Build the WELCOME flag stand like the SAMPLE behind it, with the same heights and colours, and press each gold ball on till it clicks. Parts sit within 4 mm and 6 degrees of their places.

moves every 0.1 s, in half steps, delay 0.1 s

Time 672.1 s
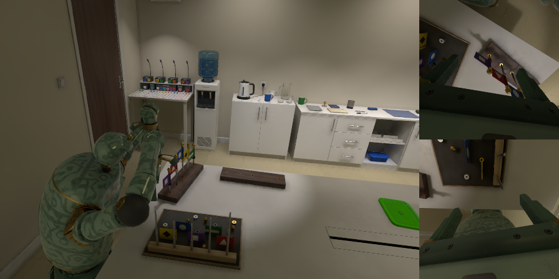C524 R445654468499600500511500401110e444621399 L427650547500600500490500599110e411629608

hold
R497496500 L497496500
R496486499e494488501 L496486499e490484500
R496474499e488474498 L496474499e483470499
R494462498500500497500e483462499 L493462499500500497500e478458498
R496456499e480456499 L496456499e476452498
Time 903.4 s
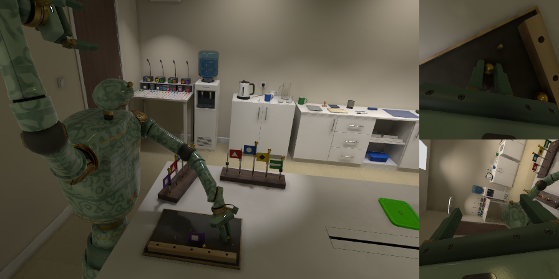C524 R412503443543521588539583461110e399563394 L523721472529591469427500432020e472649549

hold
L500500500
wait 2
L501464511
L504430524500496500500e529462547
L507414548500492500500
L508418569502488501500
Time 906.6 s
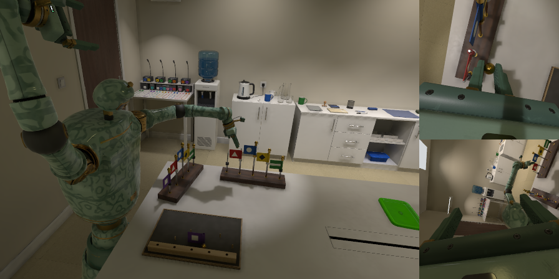C524 R412503443543521588539583461110e399563394 L545664603542591494486500401020e453618628

L503510534
hold
hold
L500498500500498500500
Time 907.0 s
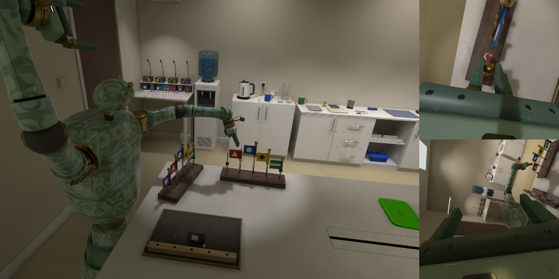C524 R412503443543521588539583461110e399563394 L546666612542591494487500401020e452619629

L500498500
hold
L503500497
L519504495
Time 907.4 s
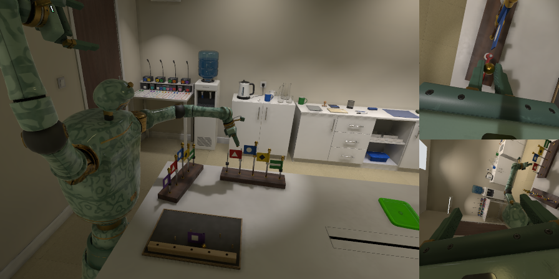C524 R412503443543521588539583461110e399563394 L546666612542591495488500401020e452619629

L536508494
L532506495
L517504498
L506504499
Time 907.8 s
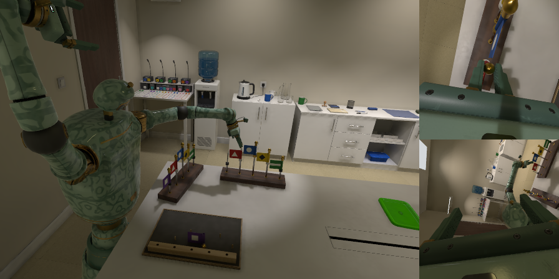C524 R413503443543521588539583461110e399563394 L552668611542591495487500401020e457620624

L500506500
L498510499
L498510499
L499506502
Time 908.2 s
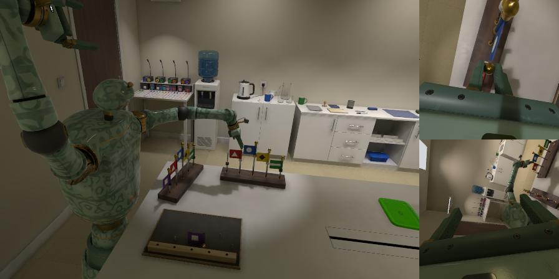C524 R412503443543521588539583461110e399563394 L552669611542591495488500401020e458620624

hold
hold
hold
L501506498
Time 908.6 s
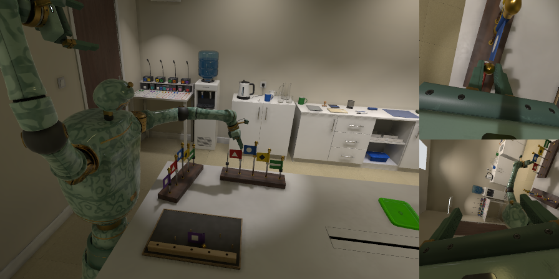C524 R412503443543521588539583461110e399563394 L552670611542591495488500401020e457621624

L504512498
L506516499
L503518500
L502520501
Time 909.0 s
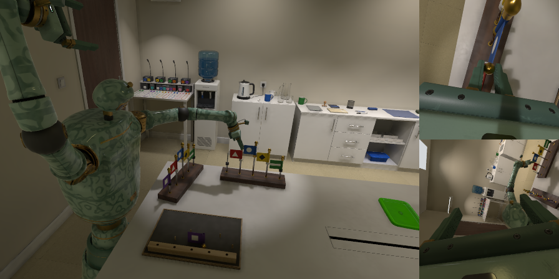C524 R412503443543521588539583461110e399563394 L553671610543590494488500401020e458621623

hold
hold
hold
L499508502501500506500
L497498503502500510500
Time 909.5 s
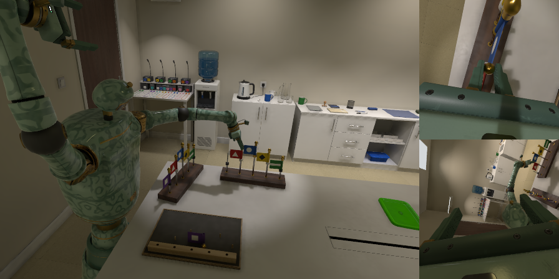C524 R412503443543521588539583461110e399563394 L553671610543590495488500401020e458622623

L499496502503500513500
L499496502503500513500
L498498499501500508500
L497502500
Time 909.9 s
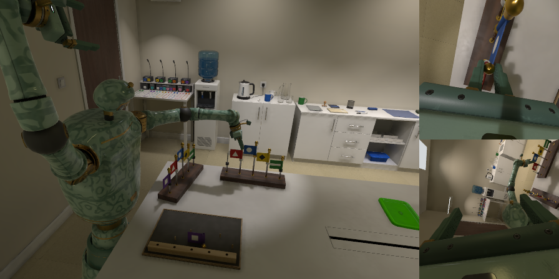C524 R413503443543521588539583461110e399563394 L553671611536593496487500401020e461621620

hold
L497500500502500501517
hold
hold
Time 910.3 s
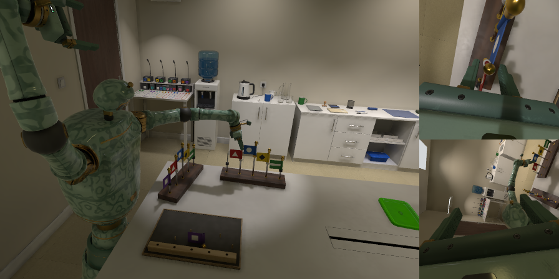C524 R412503443543521588539583461110e399563394 L553671611535594496487501401037e462621619

L500500500
hold
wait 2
L496464492
L491430480
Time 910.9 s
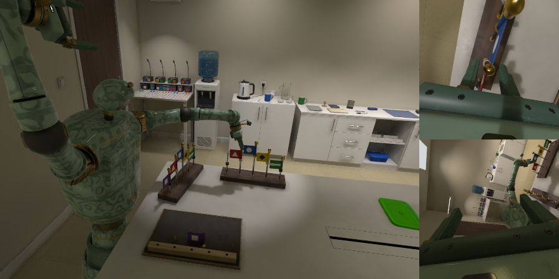C524 R412503443543521588539583461110e399563394 L553671611534594497488501401037e462621619

L478428451499500502500e494468508
L468450422e494474508
L461484406500502503500
L458514400501502506500
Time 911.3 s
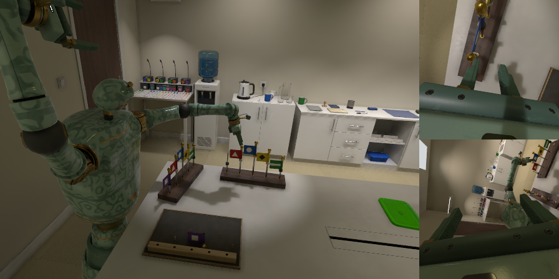C524 R412503443543521588539583461110e399563394 L548658598534594496488501401037e461615621

L458536400
L458544400499500504500
L459548404499500504500
L459552404501502506500
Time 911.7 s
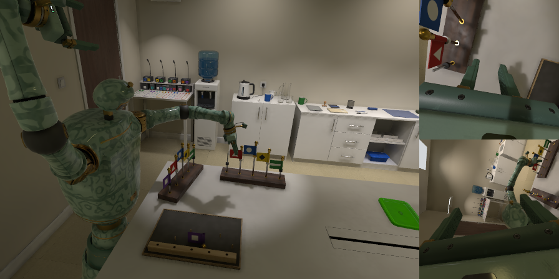C524 R412503443543521588539583461110e399563394 L539666578531595497487501401037e461617620

L459552404501502506500e522510474
L459550404e527508468
L459544404499500504500
L458544403
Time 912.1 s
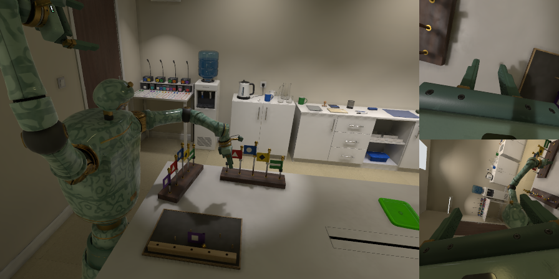C524 R412503443543521588539583461110e399563394 L531677558529596497486501401037e466619614

L459540402499502504500
L459538402500502503491
L458536400500500503500
L458532400499500504500
